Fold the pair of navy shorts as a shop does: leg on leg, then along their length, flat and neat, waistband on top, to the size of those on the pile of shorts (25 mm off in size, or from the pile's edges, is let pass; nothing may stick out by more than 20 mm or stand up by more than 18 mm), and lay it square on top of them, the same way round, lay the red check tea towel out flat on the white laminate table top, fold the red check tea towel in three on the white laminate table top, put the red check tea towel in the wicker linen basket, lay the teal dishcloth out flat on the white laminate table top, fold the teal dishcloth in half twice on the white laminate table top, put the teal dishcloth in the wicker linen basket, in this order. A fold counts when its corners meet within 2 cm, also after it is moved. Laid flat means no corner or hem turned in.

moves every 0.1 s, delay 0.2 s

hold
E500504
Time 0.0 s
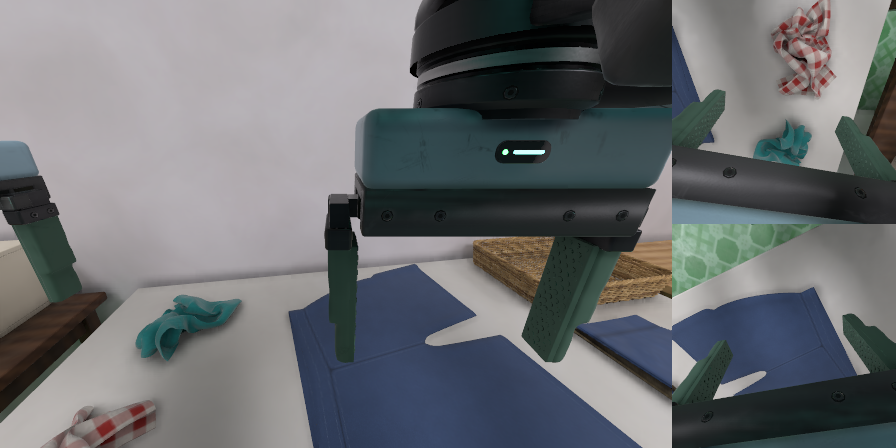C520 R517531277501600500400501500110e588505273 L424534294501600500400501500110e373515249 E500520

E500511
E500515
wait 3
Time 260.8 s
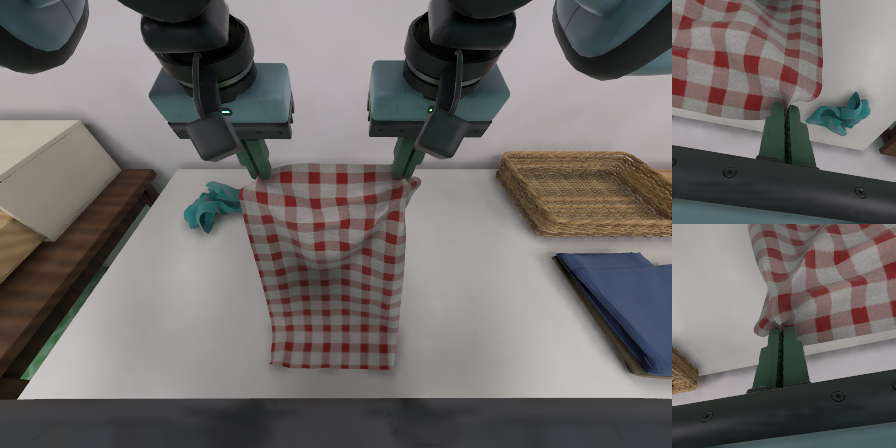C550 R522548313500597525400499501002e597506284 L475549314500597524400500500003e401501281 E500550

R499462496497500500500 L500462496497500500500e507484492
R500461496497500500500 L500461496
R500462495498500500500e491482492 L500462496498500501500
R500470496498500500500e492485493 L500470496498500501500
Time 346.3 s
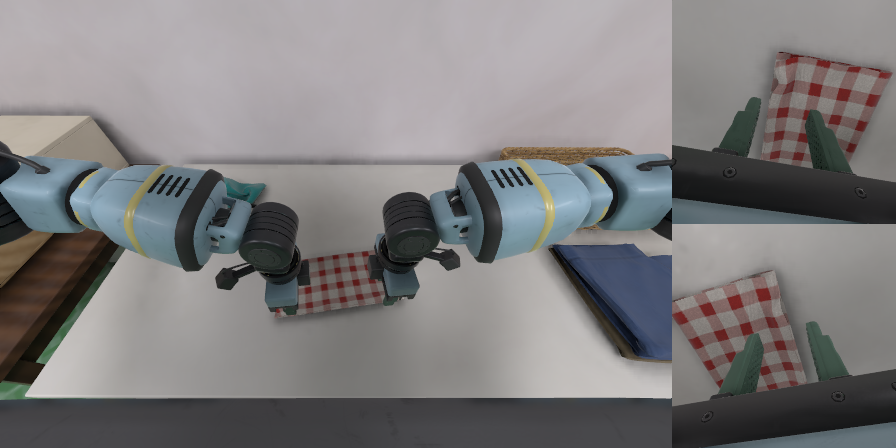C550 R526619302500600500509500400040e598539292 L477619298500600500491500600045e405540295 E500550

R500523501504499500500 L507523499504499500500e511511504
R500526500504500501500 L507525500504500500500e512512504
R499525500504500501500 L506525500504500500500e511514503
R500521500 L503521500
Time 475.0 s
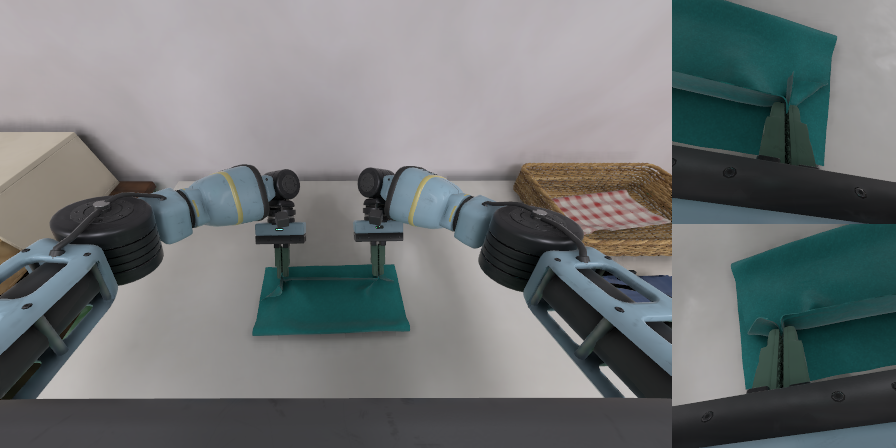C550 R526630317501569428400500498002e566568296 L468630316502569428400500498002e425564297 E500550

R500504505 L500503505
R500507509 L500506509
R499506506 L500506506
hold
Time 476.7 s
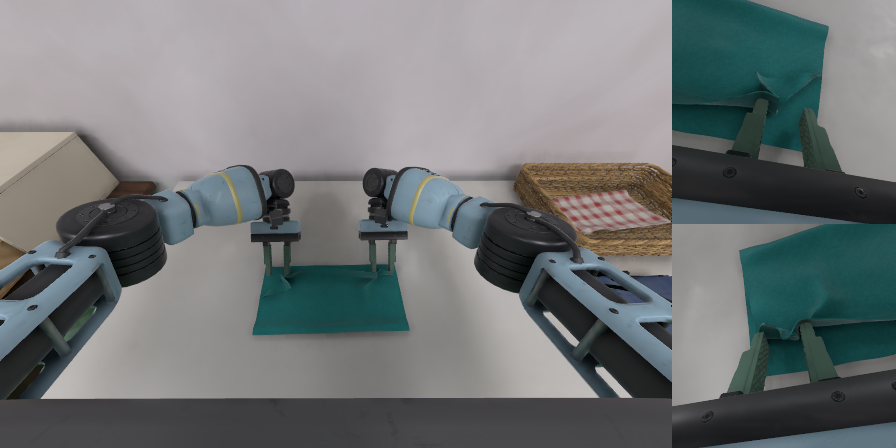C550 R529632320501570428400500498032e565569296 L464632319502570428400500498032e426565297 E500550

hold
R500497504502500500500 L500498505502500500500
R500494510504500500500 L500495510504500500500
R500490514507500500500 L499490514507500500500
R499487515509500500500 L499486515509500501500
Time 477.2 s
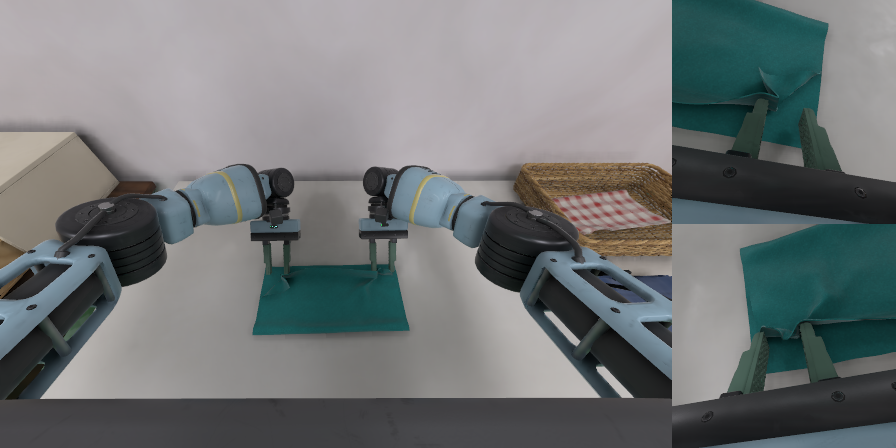C550 R530631321501571430400500498032e565568296 L464631320502571430400500498032e426565297 E500550

R500483512512500500500 L498482512512500501500e482478502
R501481507514500500500 L499481507514501500500e474476500
R501483503512500501500 L498484503512500500500e476480499
R500488502508500501500e519487500 L499488502508500500500
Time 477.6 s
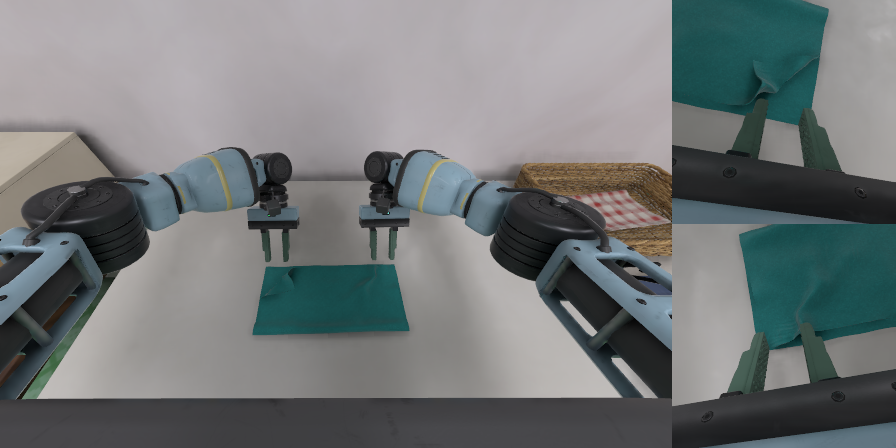C550 R530625326502581441400501498032e569563297 L464625326501581441400500498032e423559298 E500550

R500494502504500500500 L499493501504500500500
hold
hold
hold
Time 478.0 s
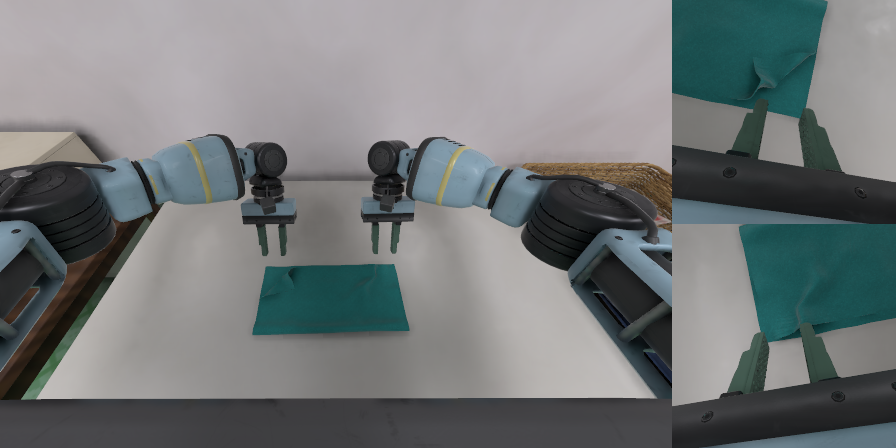C550 R530620327501587450400500498032e578558297 L463620326501587450400500498032e415552298 E500550

hold
R501501499502500500500 L501501499502502501528
R502502498505500500500 L502502498505504502500
R504504497508501500500 L504502497508507503500
R505505497510501500500 L504501495511509503500
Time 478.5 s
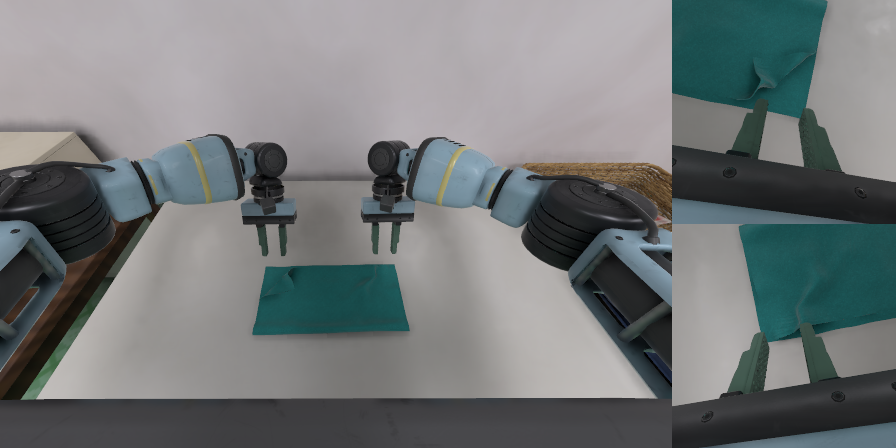C550 R530620327501587451400500498032e579558297 L464620326500587451400500499034e415552298 E500550

R505506497510500501500 L504502495512510504500
R504505497510500501500 L504502495511509504500
R504506497510501500500 L505502496511509504500
R505505497511501500500 L505502496511510504500
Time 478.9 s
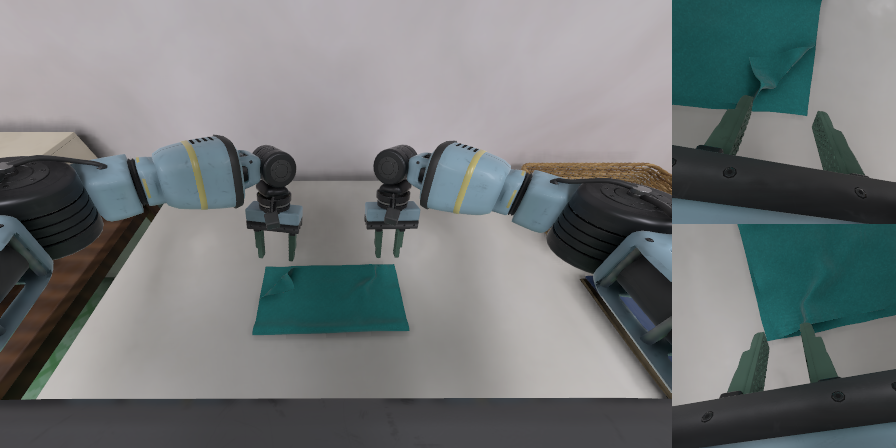C550 R532622326501593463400500498032e587557295 L465621324491593465401494511060e413549298 E500550

R505505497511501500500 L505502495511510504500
R505505497510500500500 L505501496512510504500
R504505497510500500500 L504501496512509504500
R504505498511501500500 L504501497511509504500
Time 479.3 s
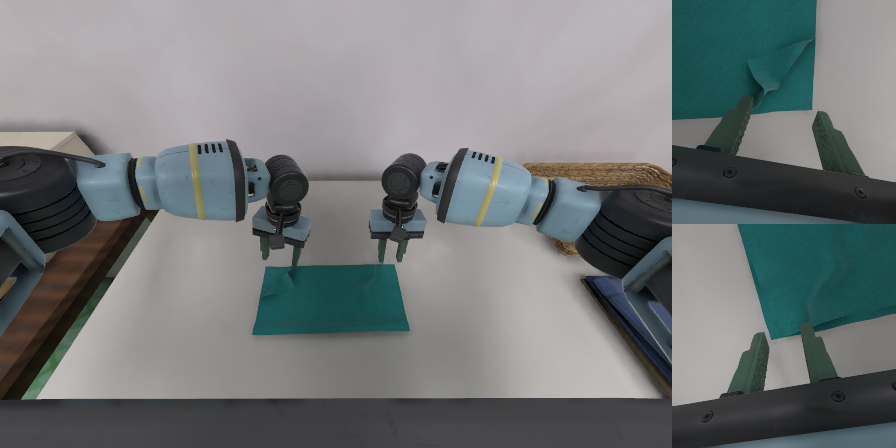C550 R534625324500598479400500500032e595557292 L467622322481597483404485523060e413546298 E500550

R503505499511501500500 L504501498511510504500e506491502
R502506499510500500500 L504504498511509504500
R503512496506500500500e507502496 L506512495507506502500
R503519494e504505496 L508520491
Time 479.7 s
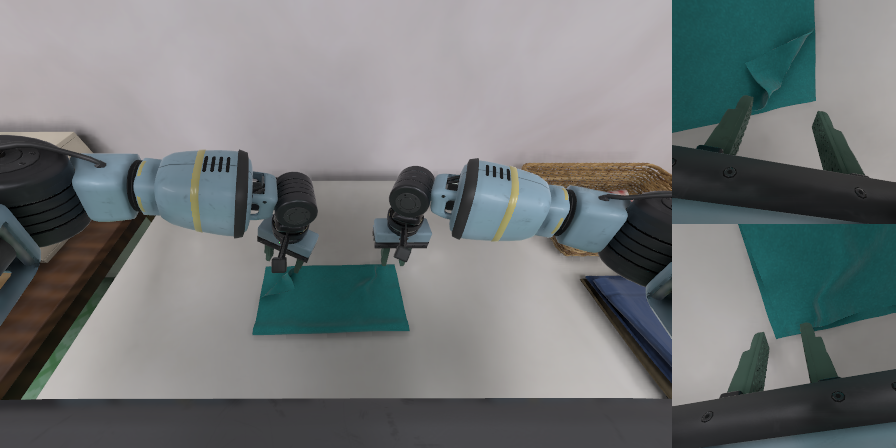C550 R535627323500600494400500500032e601557290 L469622321475597504409475533060e414543298 E500550

R502519496 L506520492
R501514498 L504516496
R500508498 L502509498500500500500
L500503499
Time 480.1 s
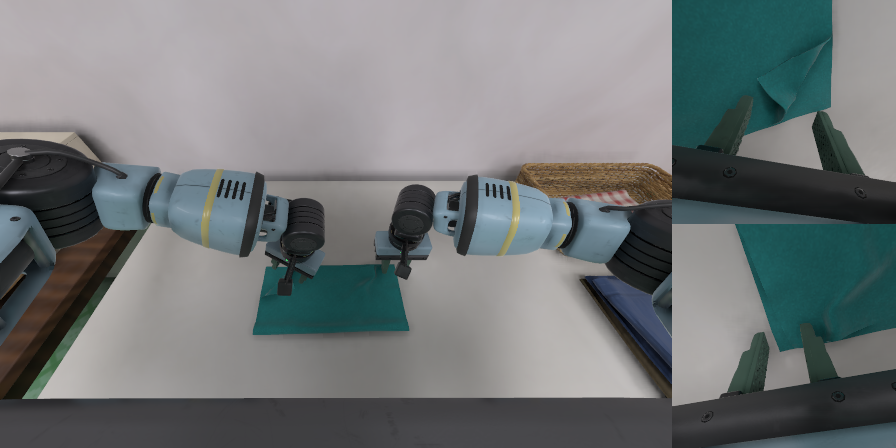C550 R536634322500600500400500501032e602559288 L472629318473596511412471537060e418546299 E500550

hold
R500501500500500500500
hold
L496500501
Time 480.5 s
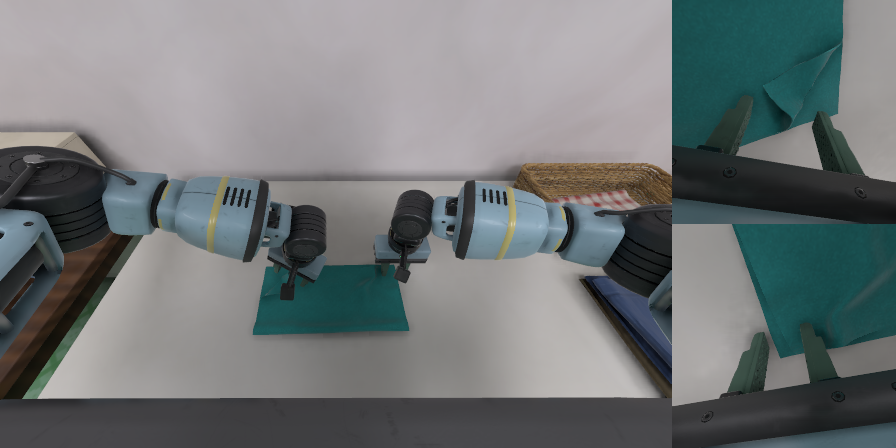C550 R536635321500600500400500501032e602560288 L472632318473596511412471536060e418547299 E500550

L492500502
L487500504
L483499506
L482499507
L482500507
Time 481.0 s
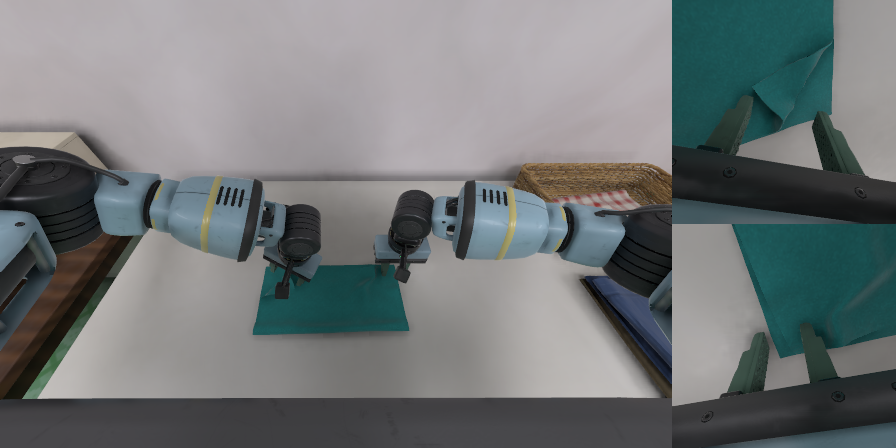C550 R536635321500600500400500501032e602560288 L469632319473596511412471537060e416547298 E500550

L483500507
L482500507
L482500508
L483500508e491495497
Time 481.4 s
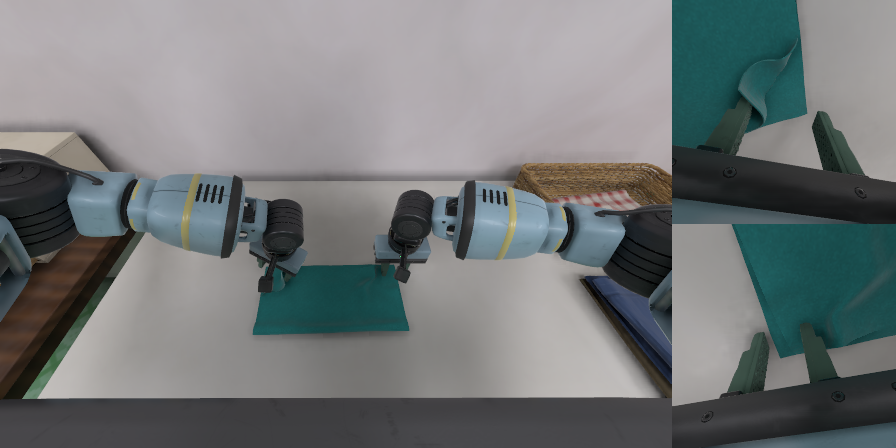C550 R536635321500600500400500501032e602560288 L462632321473596511412471537060e409547297 E500550

L486499506
L490499504
hold
L499500501
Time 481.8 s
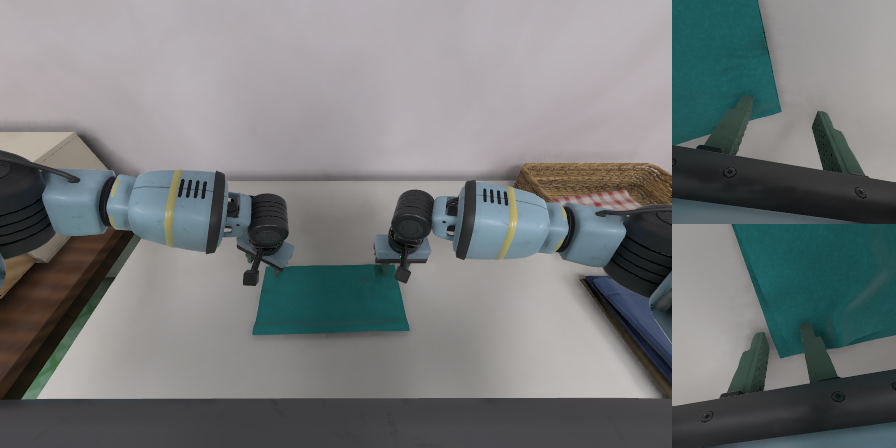C550 R536635321500600500400500501032e602560288 L454631325473596511412471537060e404545295 E500550

hold
hold
L499504500
L499507500
hold
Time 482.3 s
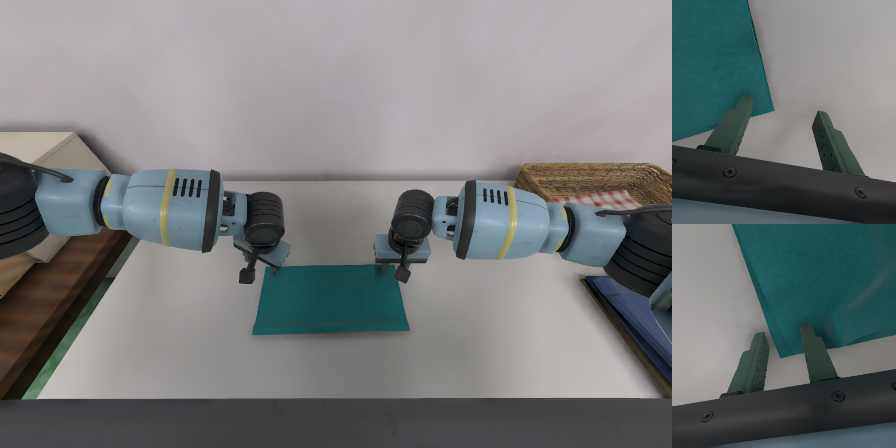C550 R536635321500600500400500501032e602560288 L453631325473596511412471536060e404544294 E500550

L499503500
hold
hold
R502501500
R503501500
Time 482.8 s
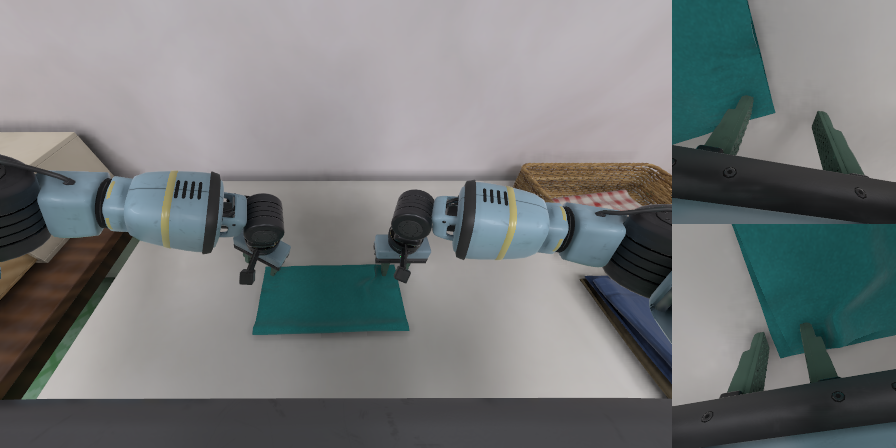C550 R536635321500600500400500501032e602560288 L453632325474596511411471537060e403545294 E500550

R505501500
R507501500
R508501500
R507501500
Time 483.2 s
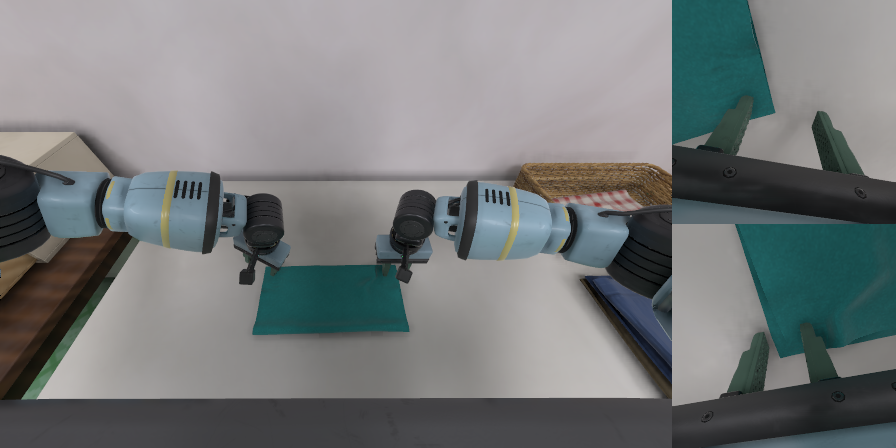C550 R537635321500600500400500500033e603560288 L453632325474596511411472537060e403545294 E500550

R506501501
R505501501
hold
hold
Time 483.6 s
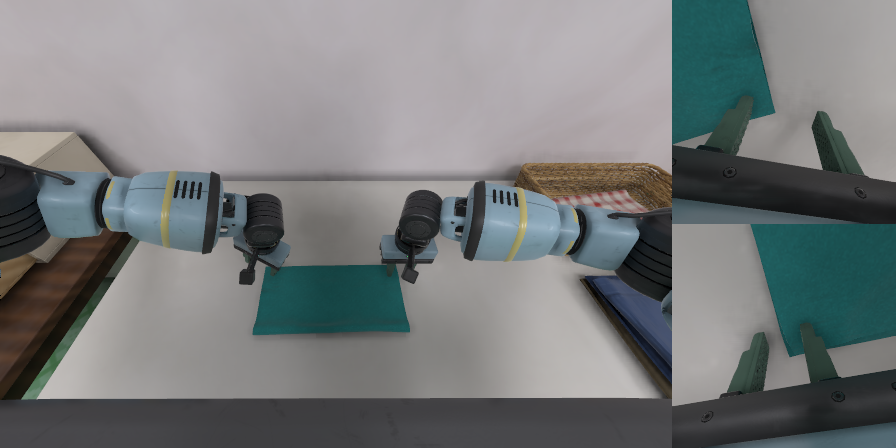C550 R540635321500600500400500500033e605560286 L453632325474596511411472537060e403545294 E500550

hold
R501492500 L499498500
R499484499 L500493500
R492481495502500500500 L502491499498497500500
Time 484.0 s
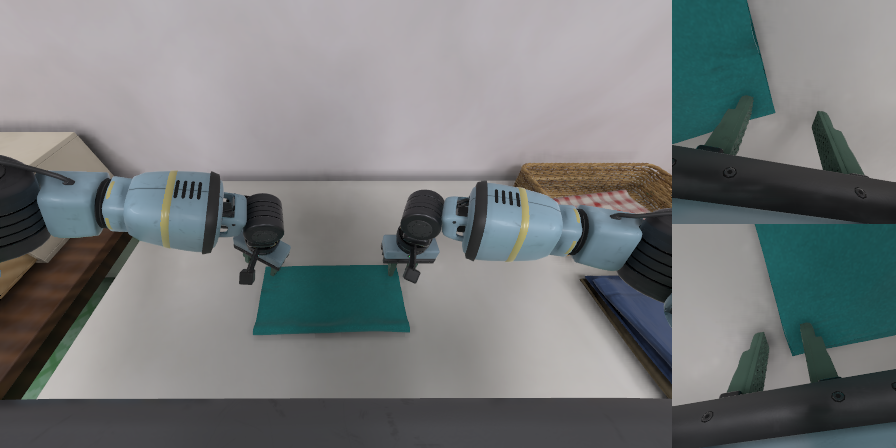C550 R540635321500600500400500500033e606560286 L453632325474596511411472537060e403545294 E500550

R484484489504500500500e496491504 L503492497495494498500
R475489483507499500500 L504495496493491496500
R469493479508499500500 L505498496492490494500
R468497477508499500500 L505500496491489494500
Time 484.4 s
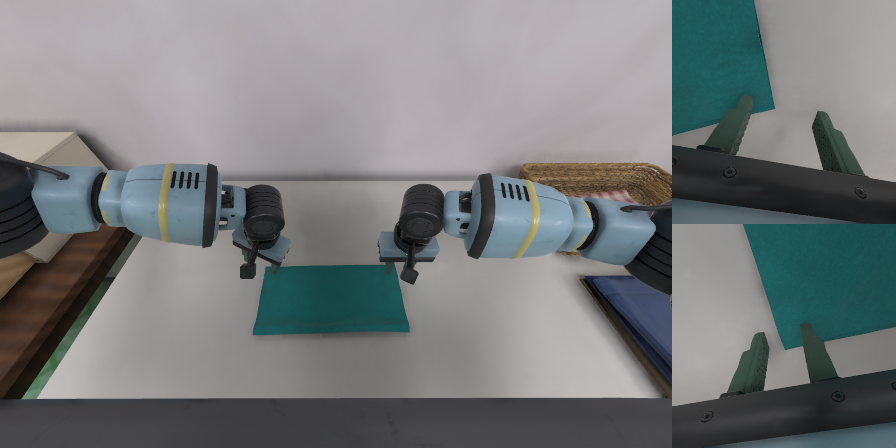C550 R536628318500600504400500501032e606557287 L454629324475597505409475533060e403544294 E500550

R468496478508499500500 L505500496490488494500
R468496477508500500500 L506500495490488495500
R467496477508500500500e470503512 L507500496491489494500
R467496477508499500500e467502512 L507500496491489494500
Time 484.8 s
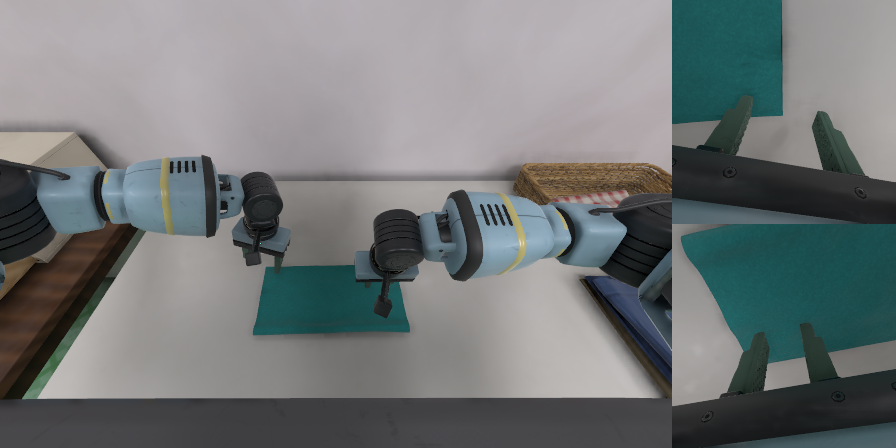C550 R522626308500599516400500499032e598558291 L456629323484598488403487519060e403547294 E500550

R468496478508499499500 L505500496491489494500
R468497481508499500500 L505500496492490495500
R468499485506499500500 L504500497493492496500
R465500490503500500500 L503501498496495498500
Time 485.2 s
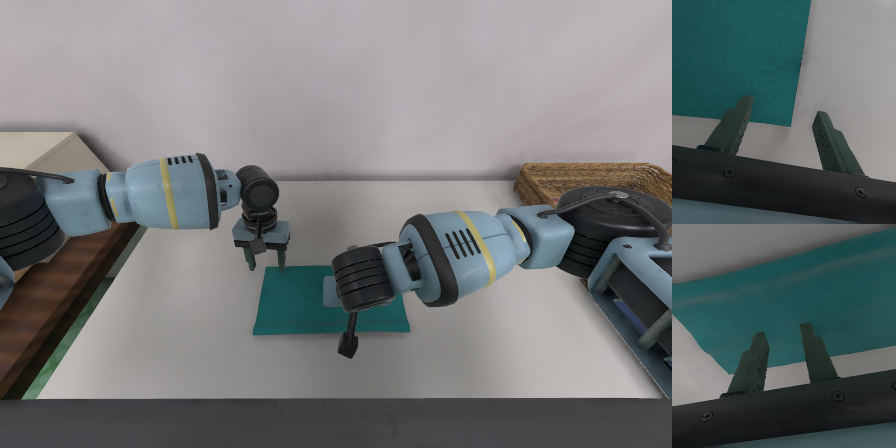C550 R508624299501596528400501498032e584559295 L459628321496596473400496504060e403550294 E500550

R461502494e458504503
R458503496e458503501 L500501500
R458503498e458504498 L500502500
R458503498e460504496 L500503500
